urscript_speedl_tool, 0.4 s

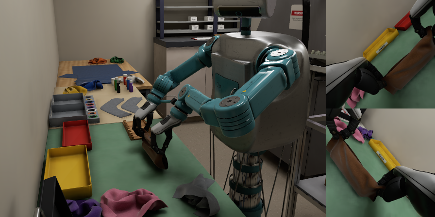R -82 512 1245, 0 100 0, -84 0 -54, 0, tips 12 47 121, 23 55 125, 4 56 126. L -5 499 1057, 3 100 1, 96 -3 29, 0, tips 17 -44 122, 17 -58 125, 4 -52 123. Base. Camera 589, 0 31 95, 100 0 0

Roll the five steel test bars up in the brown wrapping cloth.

speedl(in_tool([-0.001, 0.000, -0.001, 0.00, 0.00, 0.00]), a=5) # right
rq_move(255) # right
set_thumb([0.000, 0.000, 0.000]) # right
set_index([0.000, 0.000, 0.000]) # right
set_middle([0.000, 0.000, 0.000]) # right
speedl(in_tool([0.000, 0.000, 0.000, 0.00, 0.00, 0.00]), a=5) # left
rq_move(255) # left
set_thumb([0.000, 0.000, 0.000]) # left
set_index([0.000, 0.000, 0.000]) # left
set_middle([0.000, 0.000, 0.000]) # left
set_base([0.000, 0.000, 0.000])
